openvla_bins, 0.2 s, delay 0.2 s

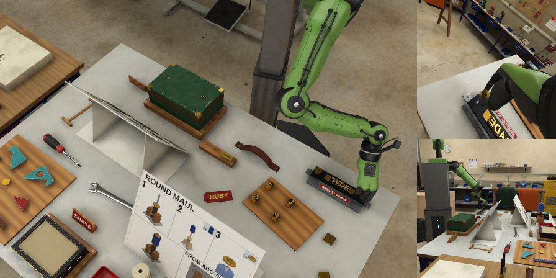R 518 186 1419, 0 64 77, -18 76 -63, 9, tips 17 30 124, 16 64 125, 6 45 62, -11 43 56. Base. Camera 2150, -1 -58 -81

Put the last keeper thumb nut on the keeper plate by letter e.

129 127 131 130 133 135 0 128 128 128 128 128 128 128 128 128 128 128 128 128 128 128
